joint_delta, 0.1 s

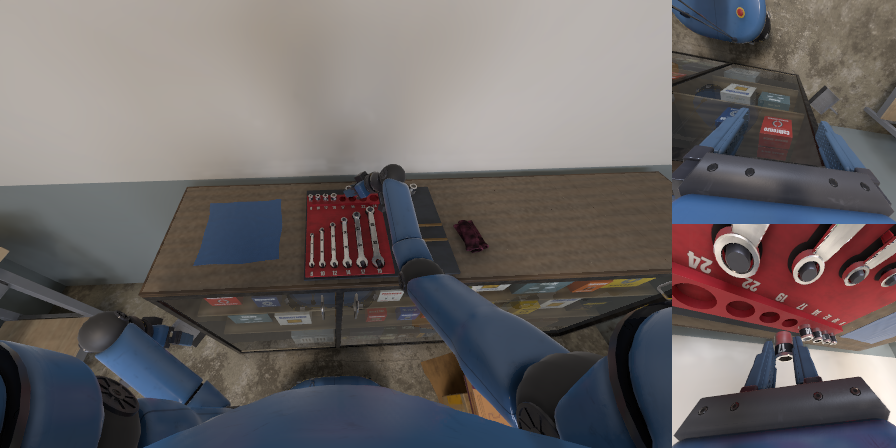R joints -2 38 63 30 -69 -46, 757 -88 1081, 49 48 -73, -70 71 0, 26. L joints 54 -8 123 6 -111 -52, 278 450 1003, 12 0 -99, 0 100 0, 94. Torso joints 825. Base. Camera 105 -2 1743, 60 -3 -80, -5 -100 0

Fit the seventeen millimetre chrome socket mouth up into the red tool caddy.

R485499476503531493474 L500499501500500500500 B500500500
